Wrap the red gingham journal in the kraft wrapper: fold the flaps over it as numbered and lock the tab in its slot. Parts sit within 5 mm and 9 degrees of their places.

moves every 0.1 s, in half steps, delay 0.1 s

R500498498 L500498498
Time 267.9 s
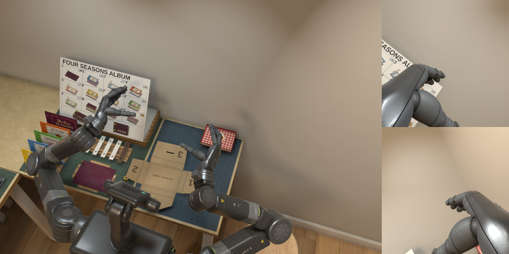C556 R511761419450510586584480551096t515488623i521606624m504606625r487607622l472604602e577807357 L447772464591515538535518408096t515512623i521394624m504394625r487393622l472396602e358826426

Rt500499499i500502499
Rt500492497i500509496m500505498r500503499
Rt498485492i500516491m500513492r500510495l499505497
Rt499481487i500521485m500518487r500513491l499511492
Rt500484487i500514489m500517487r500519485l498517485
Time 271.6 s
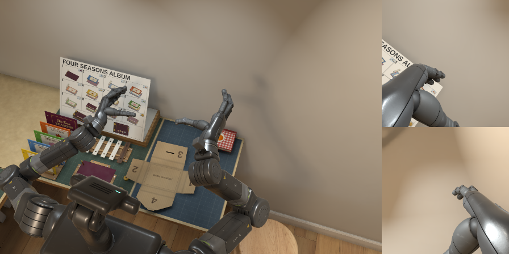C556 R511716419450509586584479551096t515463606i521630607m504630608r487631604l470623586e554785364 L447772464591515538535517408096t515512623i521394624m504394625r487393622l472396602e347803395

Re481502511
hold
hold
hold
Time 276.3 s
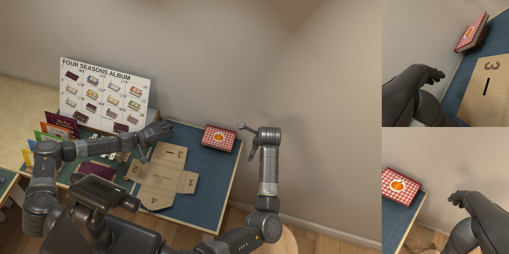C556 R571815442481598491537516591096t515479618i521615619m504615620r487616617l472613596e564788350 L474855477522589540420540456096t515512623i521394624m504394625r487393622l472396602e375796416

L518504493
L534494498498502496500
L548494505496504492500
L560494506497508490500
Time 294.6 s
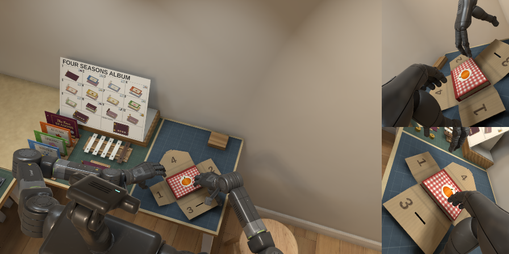C556 R524849406507599493429510569096t516481619i521613620m504614621r487614617l472611597e568802323 L469843418530594518419534452075t515498624i521408625m504408625r488408622l472407608e358795409

Rt531522504i502507496m500507499r500503499l499502499
Rt556554494i503519488m500517496r499509496l497502498
Rt554583473i504522484m500530489r497522488l493507494
Rt518593456i504520483m500528485r496520489l491508492
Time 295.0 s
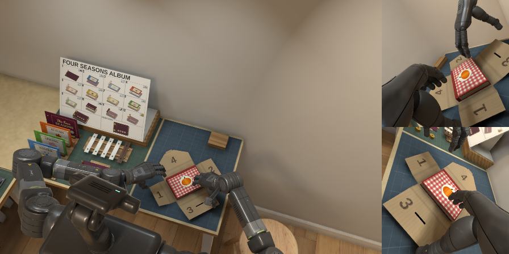C556 R524849406507599493429510569096t562516619i523627612m504627619r487621615l470612597e568802323 L469843418530594518419534452075t515498624i521408625m504408625r488408622l472407608e358795409

Rt486571461r497517488l491509490
Rt477537480i501506493m500509491r498510490
R500498500t484513494r499507493
Rt491505499
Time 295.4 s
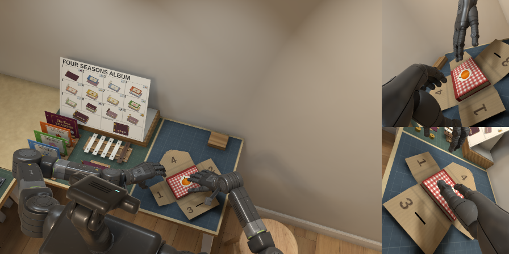C556 R524849406507599493429510569032t562600576i526642598m504652604r483643599l460622586e568802323 L469843418530594518419534452075t515498624i521408625m504408625r488408622l472407608e358795409

R500506500r500501499 L498506498
R500520498 L498522500
R498536498500498498500 L498544502
R498548498t500501499 L498560502
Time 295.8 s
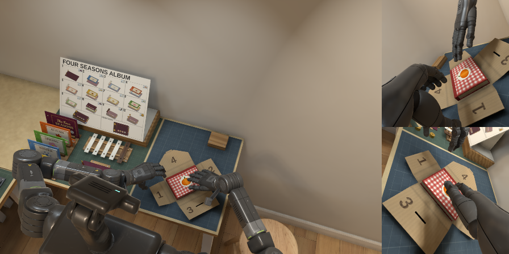C556 R524852406507599493429510569030t556603576i526643597m504653602r482645597l460622586e567803323 L469847418530594518419534452075t515498624i521408625m504408625r488408622l472407608e358797408

R498548500 L504562504502502498500
R500540502 L512548507502502496500
R498526500 L519524511502500496500e520518499
L525502516e525504514
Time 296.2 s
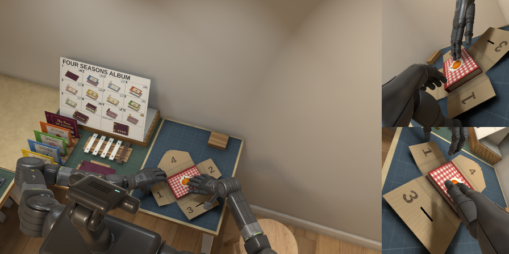C556 R524862407508599493428511569029t556604575i526643597m504653602r482645597l460622586e565806323 L471859419531593518420536453075t515498624i521408625m504408625r488408622l472407608e360803405

R500502498 L529476518
Rm501499501 L527456518
Rm501499502 L529446520
Rm501498502 L535450526
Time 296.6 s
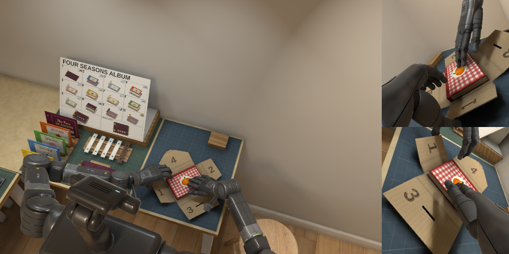C556 R524863407507600494428510569030t556604575i526643597m504655600r482645597l460622586e565807322 L477853423532593519420537453076t515499624i521408625m504408625r488408622l472407608e366800410

Rm501498503 L542462531
Rm501499502 L548478535
Rm501498503 L550494537t500499500e551492521
Rm501496504 L548514535e551500515
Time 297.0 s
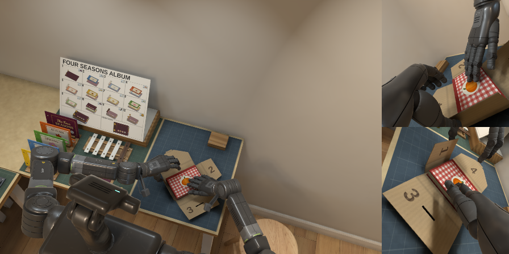C556 R524862407507600494428510569030t556604575i526643597m504655601r482645597l460622586e565807322 L487846430532593519420537453076t515499624i521408625m504408625r488408622l472407608e376797416

Rm501495505 L535528526
Rm501496504 L517534515
Rm500498502 L506528506t499499501
Rm500498502
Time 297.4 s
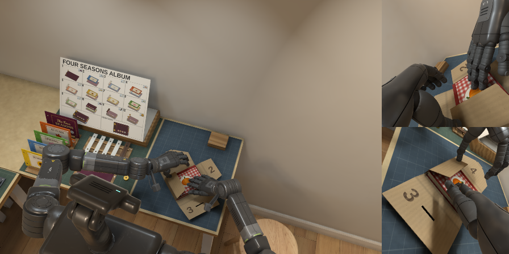C556 R524862407507600494428509569030t556604575i526643597m505654601r482645597l460622586e565807322 L494852435531593518420536453075t516498624i521408625m504408625r488408622l472407608e382800416

L498502500
Lt498500500
Rm501497503
R498490500
R500474500m501496504
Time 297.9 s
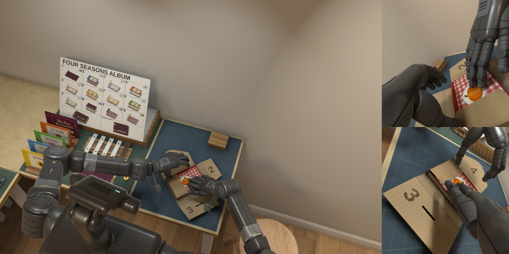C556 R524862406507600494428510569030t556604575i526643597m504654601r482645597l460622586e565806322 L494853435531593518420536453074t516497625i521408625m504408625r488408622l472407608e382800416

R520468507502496498500m501496504 Lt498501499
R555472519510488499500m500501499
R586486529514482497500
R606496538518478495500m499503498
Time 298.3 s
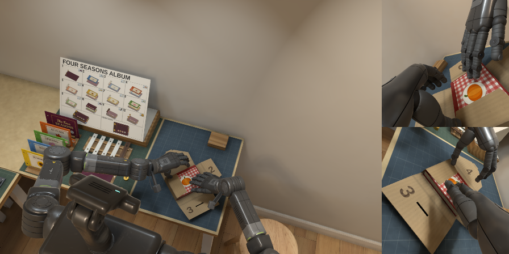C556 R532857409509600498424508565028t556604575i526643597m505651604r482645597l460622586e568803322 L494853435531593518420536453074t516497624i521408625m504408625r488408622l472407608e382800416

R610508539520478495500 Lt498502500
R606516536520478495500
R598522534518478495500
R586528533516480495500m500500499
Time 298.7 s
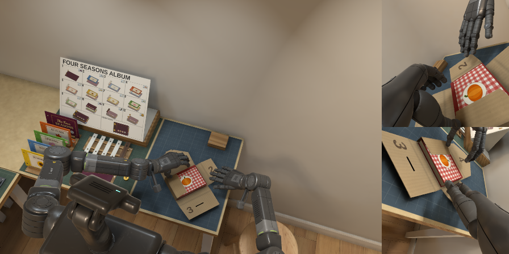C556 R556860418511598514415502552030t556604575i526643597m504654602r482645597l460622586e567802326 L494853435531593518420536453075t514498624i521408625m504408625r488408622l472407608e382800416

R562536530512486497500
R523544521506492496500m500500499
R491534519
R475516521500500498500
